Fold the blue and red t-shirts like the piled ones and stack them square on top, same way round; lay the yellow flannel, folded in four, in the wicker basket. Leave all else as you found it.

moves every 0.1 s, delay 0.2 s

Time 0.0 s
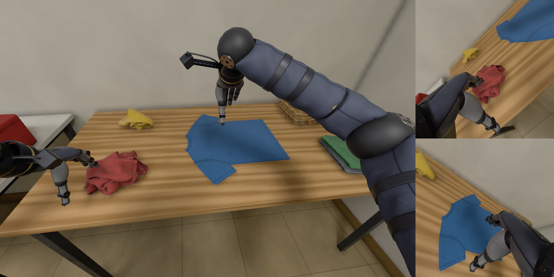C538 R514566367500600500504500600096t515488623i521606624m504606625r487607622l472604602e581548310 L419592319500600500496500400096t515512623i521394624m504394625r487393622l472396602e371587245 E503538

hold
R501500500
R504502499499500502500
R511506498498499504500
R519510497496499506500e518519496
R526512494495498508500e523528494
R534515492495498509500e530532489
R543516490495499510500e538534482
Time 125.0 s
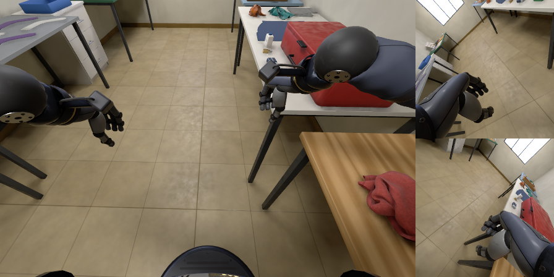C550 R545578337500600500483500599036t515522624i521572625m504572625r487573622l473575609e624545286 L442583320500600499499499400036t515478625i521428625m504428625r487427622l472425610e370554262 E500550

B502500475
R502501501 B503500467
B505500460
L501500500 B506500453
L501500501 B506500446
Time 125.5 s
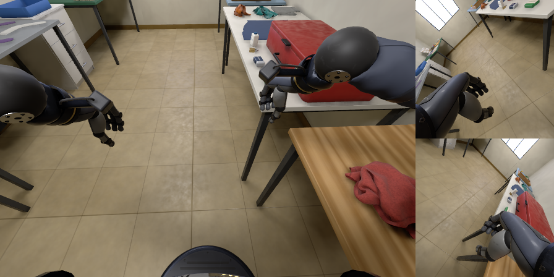C550 R545578337500600500483500599036t515522624i521572625m504572625r487573622l473575609e624545288 L442583321501600500499500400036t515478625i521428625m504428625r487427622l472425610e369554261 E500550

L501500501e500496501 B506500439
R501500499500501500500 B507500433
B508500429
R501500500 L501500500 B509500425
B509500421
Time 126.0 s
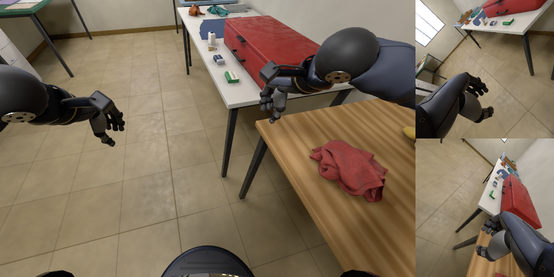C550 R545578337500600500484500599036t515522624i521572625m504572625r487573622l473575609e623545289 L442583321501600500499500400036t515478625i521428625m504428625r487427622l472425610e369554259 E500550

B509500418
B509500416
B510500415
B510500415
B509500415
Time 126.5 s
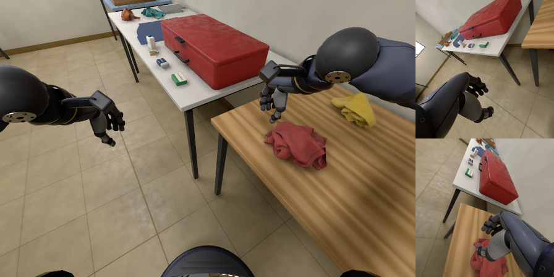C550 R545578337500600500484500599036t515522624i521572625m504572625r487573622l473575609e622545289 L443583321501600500499500400036t515478625i521428625m504428625r487427622l472425610e369554259 E500550

B509500416
B509500419
B509500423
B509500427
B508500432
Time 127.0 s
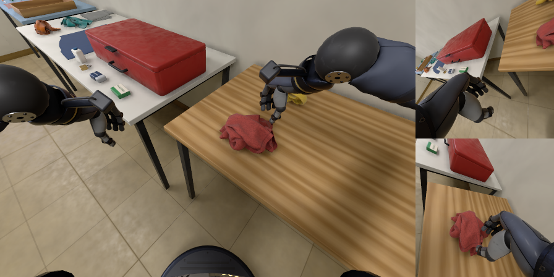C550 R545578337500600500484500599036t515522624i521572625m504572625r487573622l473575609e623545289 L443583321500600499499499400036t515478625i521428625m504428625r487427622l472425610e369554259 E500550

B507500437
B506500443
B506500451
L499500499 B505500459
R499500500 B504500466
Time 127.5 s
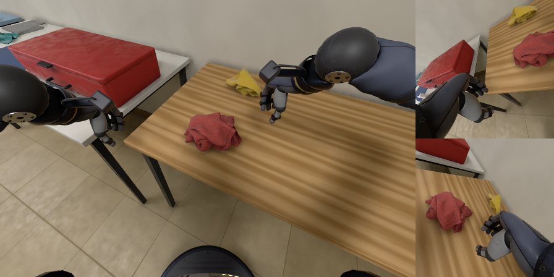C550 R545578337500600500484500599036t515522624i521572625m504572625r487573622l473575609e623545288 L443583321500600499499499400036t515478625i521428625m504428625r487427622l472425610e369554261 E500550

B503500474
R499499499 B502500483
R498499500500499500500 L499500499 B501500492
hold
R499500500
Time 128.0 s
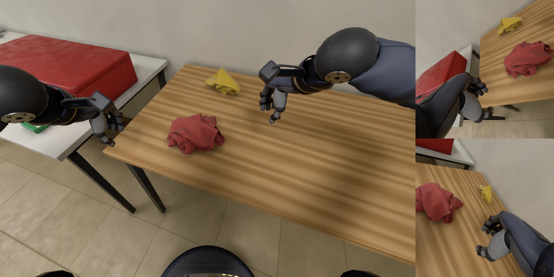C550 R545578337500600500484500599036t515522624i521572625m504572625r487573622l473575609e624545286 L442583321500600500499500400036t515478625i521428625m504428625r487427622l472425610e370554263 E500550

hold
hold
B500500500
R499503499503497501500
R497507498506494503500t500501500i500501500r500499500
R495510497509491505500t501500500i500499500m500499500
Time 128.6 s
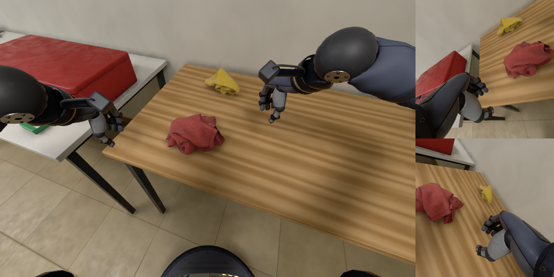C550 R545578337500600500483500599036t515522624i521572625m504572625r487573622l473575609e624545286 L442583320500600500499500400036t515478625i521428625m504428625r487427622l472425610e370554263 E500550

R494512497512488506500t500501500i500501500m500501500l500499500
R493514497512487507500t500505499i500498500m500499500
R493514498512488507500t499500500i500501500m500501500
R493514499511488506500t500504499i500498500m500499500
R492514499511488506500t500498500i500499500m500499500
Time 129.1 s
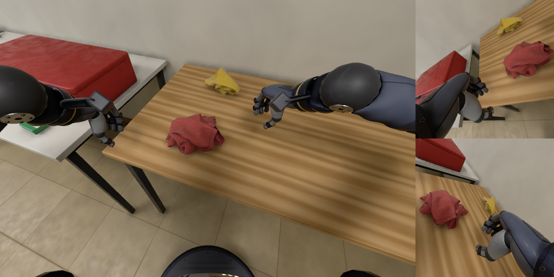C550 R541583337489598516467481592034t515523624i521572625m504573625r487572622l473574609e630552278 L442583320501600500499500400036t515478625i521428625m504428625r487427622l472425610e370554263 E500550

R492514500511489507500t501503500
R491513500510490507500t500498500
R491513501509490506500t500498500
R491514502509490506500t500499500i500501500r500499500
R491514503509490506500t500499500i500500501m500499500
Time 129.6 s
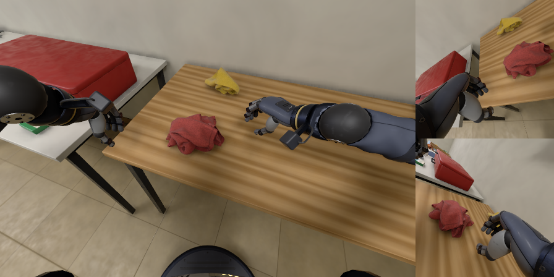C550 R536590337473591531452459578031t515525624i521571625m504571625r487572622l473574609e635559270 L442583320501600500499500400036t515478625i521428625m504428625r487427622l472425610e370554263 E500550

R490513503508491505500
R490512503508491505500i500499500
R490512503508491505500
R490513504507492505500
R489512505506492504500t500500501
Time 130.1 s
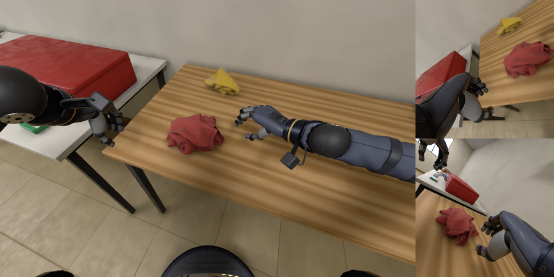C550 R530597339458582539444443560032t515523624i521571626m504570625r487571622l473574609e635566268 L442583320500600500499500400036t515478625i521428625m504428625r487427622l472425610e370554263 E500550

R489512505506492504500
R489512506506493504500
R488514506505492505500
R487514507504492505500
R486513509504492506500
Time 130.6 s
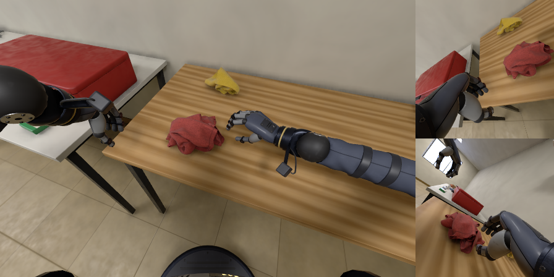C550 R524604341446574541441432544032t515523625i521570625m504570625r487571622l473574609e632575269 L442583320500600500499500400036t515478625i521428625m504428625r487427622l472425610e370554263 E500550

R485512509503492506500
R485510509502494504500
R486507509501496503500
R488505507
R489504506
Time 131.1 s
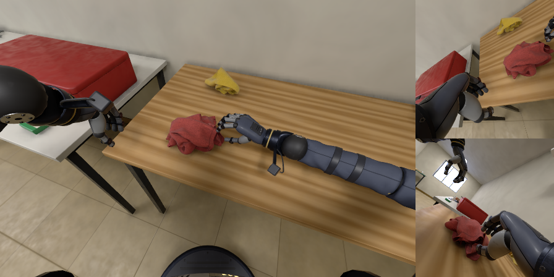C550 R516610345434565537443424531032t515523625i521570625m504570625r487571622l473574609e625585275 L442583320500600500499500400036t515478625i521428625m504428625r487427622l472425610e370554263 E500550

R489503505
R490502505
R491501505
R492501504
R494500503
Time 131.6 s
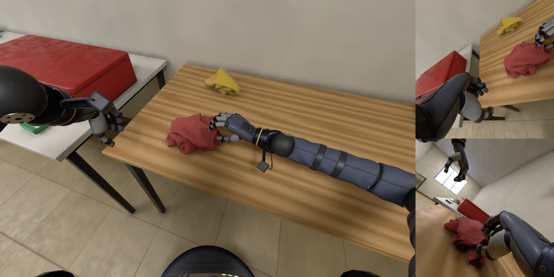C550 R510612349432564535443423530032t515523625i521570625m504570625r487571622l473574609e620588280 L442583320500600500499500400036t515478625i521428625m504428625r487427622l472425610e370554263 E500550

R496500502
hold
hold
hold
hold
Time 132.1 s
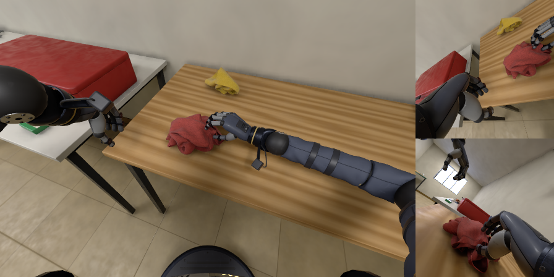C550 R507612350432564536443424530032t515523625i521570625m504570625r487571622l473574609e618589282 L442583320500600500499500400036t515478625i521428625m504428625r487427622l472425610e370554263 E500550

hold
R499501501501500500500
R498502502
R497502502
R498502501
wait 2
Rt500503499i500497500m500497500r500497500l500496500
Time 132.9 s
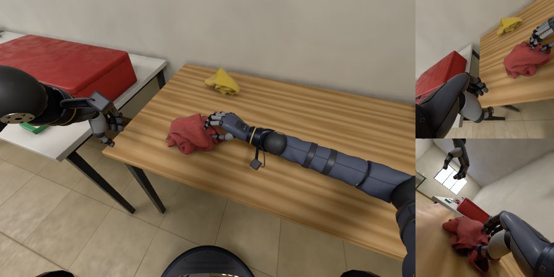C550 R506613351432564536443423530032t515523625i521570625m504570625r487571622l473574609e617590283 L442583320500600500499500400036t515478625i521428625m504428625r487427622l472425610e370554263 E500550

Rt501514497i500494499r500494500l500494500
Rt503527492i500487497m500494498l500494500
Rt503532488i500484495m500492497r500496500l500496500
Rt503526488i499485495m500491497r500496500l500496500
Rt502515493r500496500l500496500
Rt502516492i499486495m500495499r500496500l500496500
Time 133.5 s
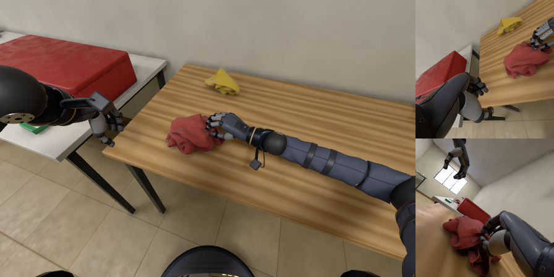C550 R506613351432564536443423530001t517545619i521560623m504564623r487565622l472567609e617590283 L442583320500600500499500400036t515478625i521428625m504428625r487427622l472425610e370554263 E500550

Rt503518490i500484494m501494498r500497500l500497500
Rt503520489i500482493m501493498r500497500l500497500
Rt503520488i499481493
Rt503521488m500493498r500498500l500498500
Ri498480493m500492498r500498500l500498500
Rt504522487i499479492r500498500l500498500
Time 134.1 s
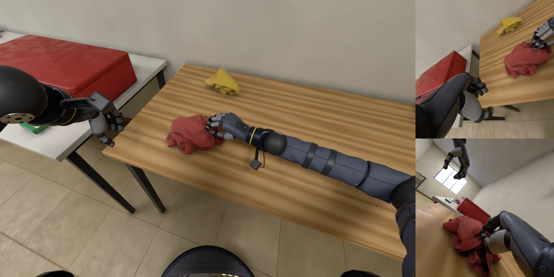C550 R506613351432564536443423530000t516549618i521561624m505559623r487559622l472561609e617590283 L442583320500600500499500400036t515478625i521428625m504428625r487427622l472425610e370554263 E500550

Rt504523487m500492497r500498500l500498500
Rt505524486i501478491m501491497r500498500l500498500
Rr500498500l500498500
Rt504524485i500477490m501490496r500498500
Rt503524486r500498500l500498500
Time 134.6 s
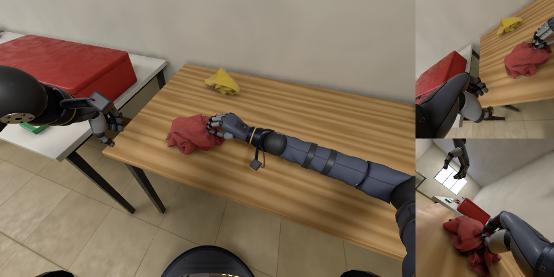C550 R506613351432564536443423530000t516549619i520561625m504558624r487556622l472558609e617590283 L442583320500600500499500400036t515478625i521428625m504428625r487427622l472425610e370554263 E500550

Ri494479491m500490495
hold
Rm501488495r500499500l501499500
Rt504520487i492488494r500498500l501498500
hold
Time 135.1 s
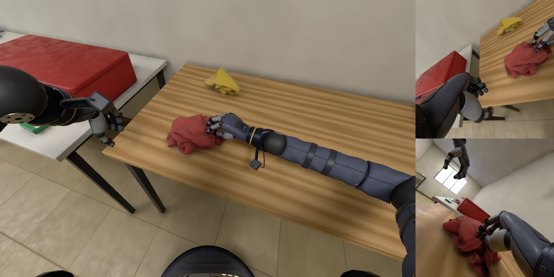C550 R506613351432564536443423530000t516555617i528551623m503559625r487554622l472555609e617590283 L442583320500600500499500400036t515478625i521428625m504428625r487427622l472425610e370554263 E500550

R500496500i493487494m501486494l500499500
R500490500t506517489i496484492
R500482500t507517489m502484493
R500476500i500482492m503482492r500499500
R500473500i498489495l500499500
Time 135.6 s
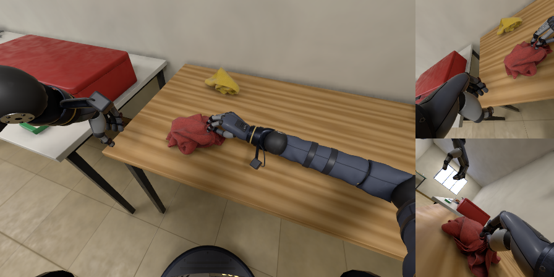C550 R506611351432564536443423530000t511558616i519553624m502563627r487552622l473554609e617589283 L442583320500600500499500400036t515478625i521428625m504428625r487427622l472425610e370554263 E500550

R500473499i498490495
R500476500500499500500r500499500
R501483500t506516490
R500490500
R500496500
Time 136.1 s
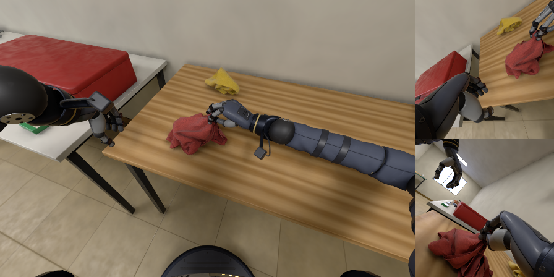C550 R506598351432564536443423530000t513559615i522545621m503562627r487551622l473553609e620579286 L442583320500600500499500400036t515478625i521428625m504428625r487427622l472425610e370554263 E500550

hold
hold
hold
R500498500
R500490501500501500500
R500481502
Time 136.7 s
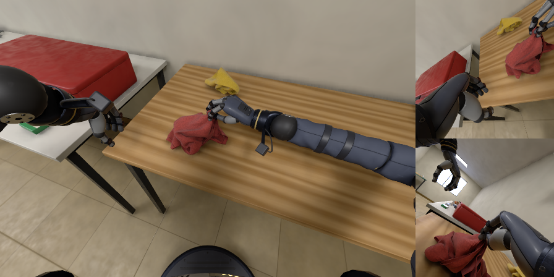C550 R506596351432564536443423529000t513559616i522545621m503562628r487550622l473553609e620577287 L442583320500600500499500400036t515478625i521428625m504428625r487427622l472425610e370554263 E500550

R499471503499502500500
R499463503
R500460504500502500500
R500460504500502500500
R500460503500502500500
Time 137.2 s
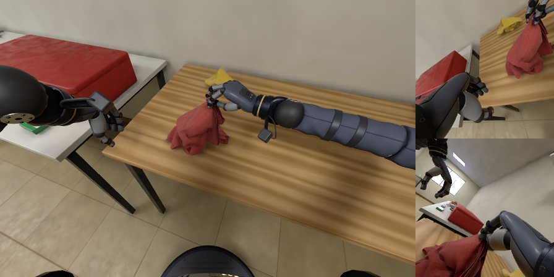C550 R506582352433564537444423531000t513559616i522545621m503562628r487550622l473553609e621568289 L442583320500600500499500400036t515478625i521428625m504428625r487427622l472425610e370554263 E500550

R501459503500502500500
R501459503500502500500
R501460503500502500500
R501460503500502500500
R501460503500502500500
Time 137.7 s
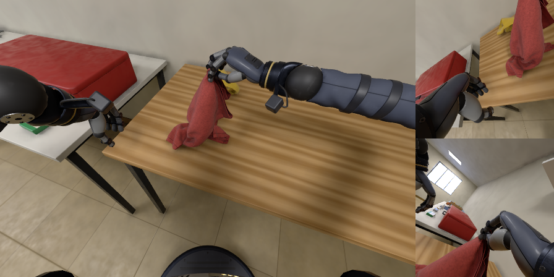C550 R506560354434564539445423533000t513559616i522545621m503562628r487550622l473553609e621550290 L442583320500600500499500400036t515478625i521428625m504428625r487427622l472425610e370554263 E500550

R501459502500502500500
R501459501501502500500
R502459501501502501500
R503460501501502501500
R503460501501502501500
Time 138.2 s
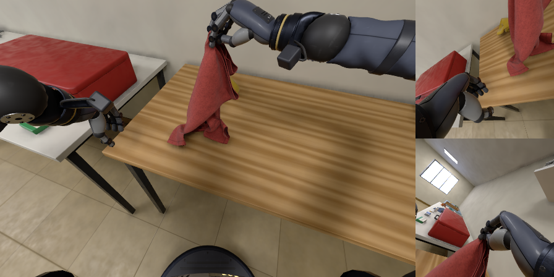C550 R507538356435564542447423535000t513559616i522545621m503562628r487550622l473553609e619529287 L442583320500600500499500400036t515478625i521428625m504428625r487427622l472425610e370554263 E500550

R503460500502502502500
R503460500502502502500
R503460500502502503500
R503460500502502503500
R504461500502502503500
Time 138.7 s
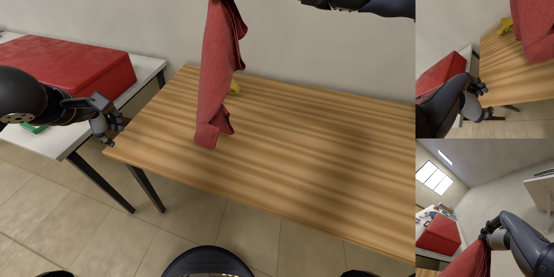C550 R508517356435560546451420535000t513559616i522545621m503562628r487550622l473553609e616512280 L442583320500600500499500400036t515478625i521428625m504428625r487427622l472425610e370554263 E500550

R505460499503502503500
R505460499503502503500e493483487
R505460498503502504500
R505462498503502504500
R504470499502501503500
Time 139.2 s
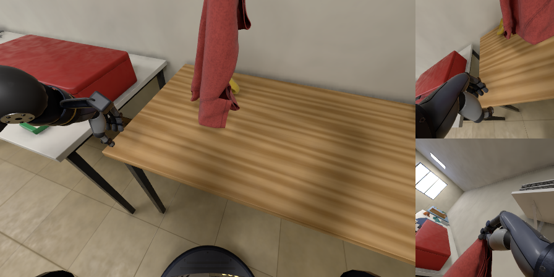C550 R511495356433554551457416533000t513559616i522545621m503562628r487550622l473553609e611500272 L442583321500600500499500400036t515478625i521428625m504428625r487427622l472425610e370554263 E500550

R502479499501501502500
R501489499
hold
hold
hold
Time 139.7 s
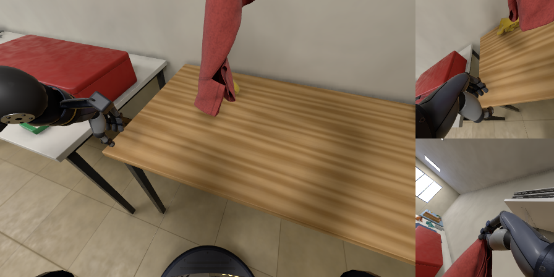C550 R512483356432550553461414531000t513559616i522545621m503562628r487550622l473553609e608495267 L442583320501600500499500400036t515478625i521428625m504428625r487427622l472425610e370554263 E500550

R500500500
E500497
E498479
E494450
E491421
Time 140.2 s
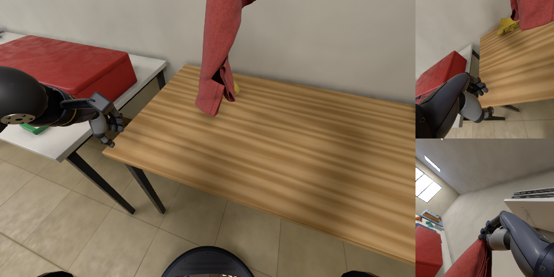C550 R512483356432550553461414531000t513559616i522545621m503562628r487550622l473553609e608495267 L442583320500600500499500400036t515478625i521428625m504428625r487427622l472425610e370554263 E500550

E490409
E491419
E494448
hold
hold
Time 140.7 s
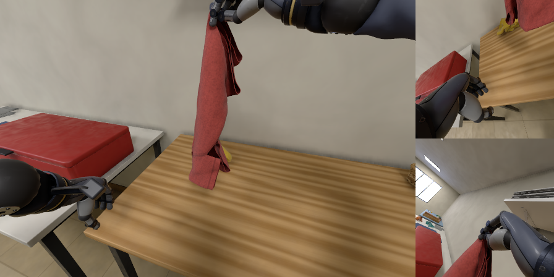C528 R506492353429550550459414529000t513559616i522545621m503562628r487550622l473553609e607503270 L438592314501600500504500400036t515478625i521428625m504428625r487427622l472425610e369562253 E497527

hold
hold
hold
hold
hold
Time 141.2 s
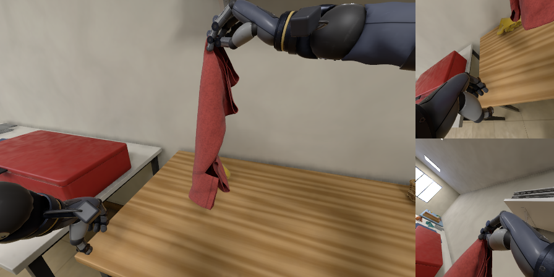C524 R505493353429550549459414529000t513559616i522545621m503562628r487550622l473553609e606505270 L437593314501600500505500400036t515478625i521428625m504428625r487427622l472425610e368564252 E497524

hold
hold
hold
hold
hold
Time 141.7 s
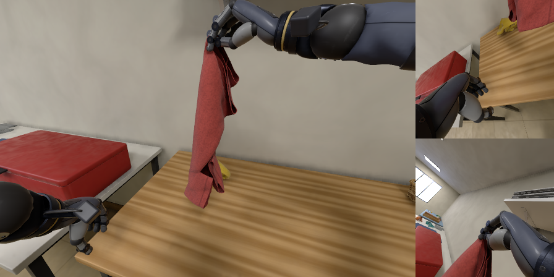C524 R505493353429550549459414529000t513559616i522545621m503562628r487550622l473553609e606505270 L437593314501600500505500400036t515478625i521428625m504428625r487427622l472425610e368564252 E497524

hold
hold
hold
hold
hold
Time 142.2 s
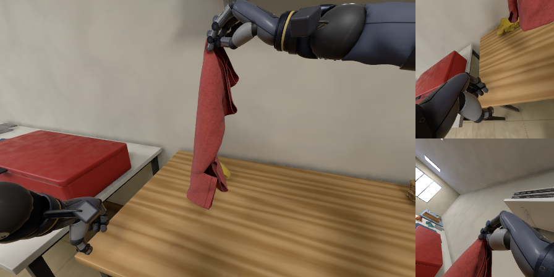C524 R505493353429550549459414529000t513559616i522545621m503562628r487550622l473553609e606505270 L437593314501600500505500400036t515478625i521428625m504428625r487427622l472425610e368564252 E497524

hold
hold
hold
L501495504502503499500t500501500i500499500r500499500
L501491508503507499500t500502500i500498500m500499500r500498500l500499500
L501486512505511498500
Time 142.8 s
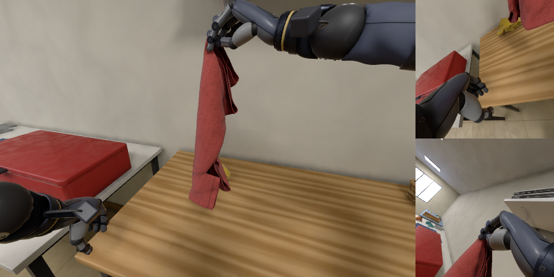C524 R505493353429550549459414529000t513559616i522545621m503562628r487550622l473553609e606505270 L438593314501600500504500400036t515478625i521428625m504428625r487427622l472425610e368564252 E497524

L502483516506514497500t500502500m500498500l500498500
L502481517507516497500i500499500r500499500
L502481517507516497500t500502500i500498500m500498500r500499500l500498500
L502482517507516496500r500499500
L502482517507515496500m500498500r500498500l500498500
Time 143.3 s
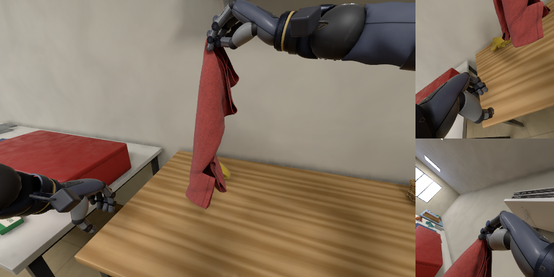C524 R505493353429550549459414529000t513559616i522545621m503562628r487550622l473553609e606505270 L439585322506599509481510402041t515481625i521426625m504426625r487425622l472423610e368563249 E497524

L502481517507515496500
L502481518507516497500t501502500i500499500m500498500r500498500l500498500
L502481518508516497500m500499500
L502482517508516496500t500502500i500498500m500499500r500498500l500498500
L502481517508515496500m500499500
